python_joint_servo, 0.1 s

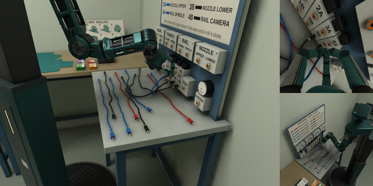R joints 60 10 96 42 -95 27, 421 -343 127, 64 -44 -63, -23 -89 38, 0, tips 0 -11 149, 0 0 144, -10 6 151. Torso joints 812. Base. Camera -360 -697 444, 73 50 -46, 57 -82 2
arm.servo_j([1.047, 0.166, 1.669, 0.742, -1.656, 0.468])
arm.gripper.move(0.000)
arm.move_thumb(0.000, -0.011, 0.149)
arm.move_index(0.000, 0.000, 0.144)
arm.move_middle(-0.010, 0.006, 0.151)
torso.move(0.812)
base.move(0.000, 0.000, 0.000)

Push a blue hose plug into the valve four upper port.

arm.servo_j([1.041, 0.181, 1.625, 0.739, -1.629, 0.452])
arm.gripper.move(0.028)
arm.move_thumb(0.000, 0.014, 0.132)
arm.move_index(-0.021, -0.012, 0.124)
arm.move_middle(0.025, -0.014, 0.117)
